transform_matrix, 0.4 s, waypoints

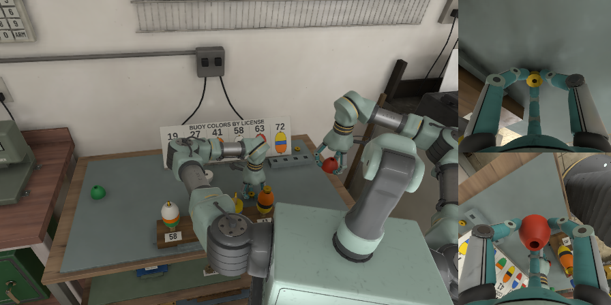R 511 -76 228, 0 0 -100, -82 57 -1, 48, tips 0 -32 146, 28 16 146, -28 16 146. L 511 189 26, -1 0 -100, 97 25 -1, 21, tips 0 18 146, 17 -9 146, -16 -10 146. Base. Camera -291 187 890, 77 10 -63, 15 -99 3
right matrix: -0.570 -0.822 0.005 0.511 -0.822 0.570 -0.005 -0.076 0.001 -0.006 -1.000 0.228; gripper: 0.048; thumb: 0.000 -0.032 0.146; index: 0.028 0.016 0.146; middle: -0.028 0.016 0.146
left matrix: -0.251 0.968 -0.005 0.511 0.968 0.251 -0.001 0.189 0.000 -0.006 -1.000 0.026; gripper: 0.021; thumb: 0.000 0.018 0.146; index: 0.017 -0.009 0.146; middle: -0.016 -0.010 0.146
base: 0.000 0.000 0.000

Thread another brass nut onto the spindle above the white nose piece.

right matrix: -0.572 -0.821 0.005 0.510 -0.821 0.572 -0.005 -0.076 0.001 -0.007 -1.000 0.228; gripper: 0.033; thumb: 0.000 -0.012 0.138; index: 0.002 0.002 0.133; middle: -0.002 0.001 0.133
left matrix: -0.312 0.950 -0.008 0.511 0.950 0.312 -0.002 0.189 0.001 -0.008 -1.000 0.055; gripper: 0.007; thumb: 0.000 0.009 0.142; index: 0.005 -0.003 0.140; middle: -0.005 -0.003 0.140
